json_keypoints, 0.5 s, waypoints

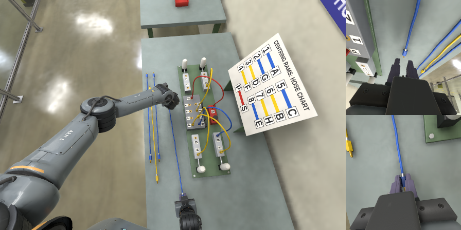R 120 -69 29, 31 15 -94, 43 -90 0, 14. L 614 163 77, 41 19 -89, -43 90 0, 20. Base. Camera 213 16 933, 35 11 -93, 29 -96 0
{"right": {"points": [83.7, -86.6, 142.0, 113.3, -53.5, 29.3, 127.7, -83.9, 29.2]}, "left": {"points": [565.3, 139.8, 184.1, 606.0, 180.7, 77.0, 622.8, 144.9, 77.1]}, "base": [0.0, 0.0, 0.000]}

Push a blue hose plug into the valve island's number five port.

{"right": {"points": [71.3, -92.6, 130.9, 97.4, -52.6, 18.2, 118.6, -96.3, 18.0]}, "left": {"points": [551.6, 134.2, 182.0, 596.6, 177.2, 77.5, 613.4, 141.4, 77.5]}}
